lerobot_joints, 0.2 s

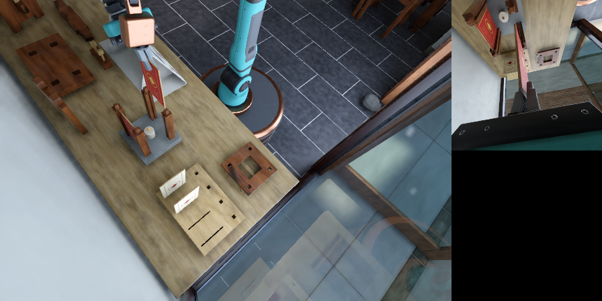R joints -20 -3 84 37 98 -86, 526 315 390, -22 55 -81, -93 -38 -1, 3. Camera 561 812 919, -25 -35 -90, -93 34 12
{"j1.pos": -20.5, "j2.pos": -3.1, "j3.pos": 83.5, "j4.pos": 36.8, "j5.pos": 98.3, "j6.pos": -85.8, "grip.pos": 3}

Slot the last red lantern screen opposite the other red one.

{"j1.pos": -19.3, "j2.pos": -3.3, "j3.pos": 85.2, "j4.pos": 36.2, "j5.pos": 98.7, "j6.pos": -88.0, "grip.pos": 0}
